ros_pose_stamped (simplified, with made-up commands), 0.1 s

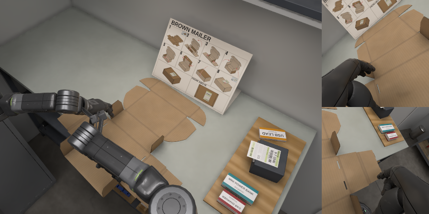R 377 -49 1016, -13 22 -97, 51 -82 -26, 72, tips 15 -12 123, 15 106 124, 6 43 75, -10 40 66, -22 39 60. L 495 166 962, -9 -1 -100, -100 -3 9, 96, tips 16 12 123, 21 -104 125, 4 -107 126, -13 -106 122, -28 -104 103. Base. Camera 184 -390 1832, 48 38 -79, 64 -77 1
right_pose: {position: {x: 0.3772, y: -0.0487, z: 1.0165}, orientation: {x: -0.954, y: -0.271, z: 0.033, w: 0.125}}
right_gripper: {position: 0.0716}
right_thumb: {thumb_x: 0.0153, thumb_y: -0.0122, thumb_z: 0.1230}
right_index: {index_x: 0.0155, index_y: 0.1055, index_z: 0.1238}
right_middle: {middle_x: 0.0060, middle_y: 0.0434, middle_z: 0.0745}
right_ring: {ring_x: -0.0098, ring_y: 0.0401, ring_z: 0.0664}
right_little: {little_x: -0.0215, little_y: 0.0386, little_z: 0.0599}
left_pose: {position: {x: 0.4946, y: 0.1662, z: 0.9622}, orientation: {x: 0.719, y: -0.694, z: -0.029, w: 0.033}}
left_gripper: {position: 0.0960}
left_thumb: {thumb_x: 0.0155, thumb_y: 0.0117, thumb_z: 0.1232}
left_index: {index_x: 0.0207, index_y: -0.1043, index_z: 0.1247}
left_middle: {middle_x: 0.0039, middle_y: -0.1065, middle_z: 0.1258}
left_ring: {ring_x: -0.0127, ring_y: -0.1062, ring_z: 0.1216}
left_little: {little_x: -0.0280, little_y: -0.1036, little_z: 0.1027}
base: {forward: 0.0000, left: 0.0000, turn_left: 0.000}

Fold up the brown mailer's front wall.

right_pose: {position: {x: 0.3772, y: -0.0487, z: 1.0164}, orientation: {x: -0.954, y: -0.271, z: 0.034, w: 0.125}}
right_gripper: {position: 0.0758}
right_thumb: {thumb_x: 0.0154, thumb_y: -0.0116, thumb_z: 0.1234}
right_index: {index_x: 0.0196, index_y: 0.1055, index_z: 0.1238}
right_middle: {middle_x: 0.0045, middle_y: 0.0609, middle_z: 0.1095}
right_ring: {ring_x: -0.0108, ring_y: 0.0465, ring_z: 0.0955}
right_little: {little_x: -0.0210, little_y: 0.0396, little_z: 0.0794}
left_pose: {position: {x: 0.4946, y: 0.1663, z: 0.9621}, orientation: {x: 0.719, y: -0.694, z: -0.029, w: 0.033}}
left_thumb: {thumb_x: 0.0154, thumb_y: 0.0120, thumb_z: 0.1238}
left_index: {index_x: 0.0206, index_y: -0.1059, index_z: 0.1240}
left_middle: {middle_x: 0.0038, middle_y: -0.1067, middle_z: 0.1258}
left_ring: {ring_x: -0.0127, ring_y: -0.1069, ring_z: 0.1213}
left_little: {little_x: -0.0276, little_y: -0.1042, little_z: 0.1027}
base: {forward: 0.0002, left: 0.0000, turn_left: 0.000}
